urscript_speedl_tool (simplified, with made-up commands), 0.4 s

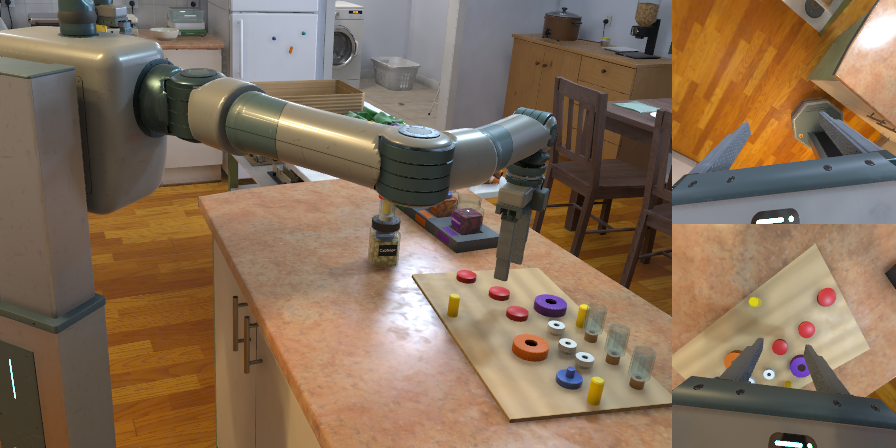R 353 563 1189, -1 100 0, 52 0 86, 76. L -561 362 1777, 0 100 0, 91 0 -41, 128. Base. Camera 668, 2 39 92, 100 -5 0

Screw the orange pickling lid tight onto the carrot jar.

right: speedl(in_tool([-0.131, -0.188, 0.073, 0.02, 0.00, -0.49]), a=5)
right: rq_move(104)
left: speedl(in_tool([0.000, 0.001, 0.000, 0.00, 0.00, 0.00]), a=5)
left: rq_move(0)
set_base([0.000, 0.000, 0.000])
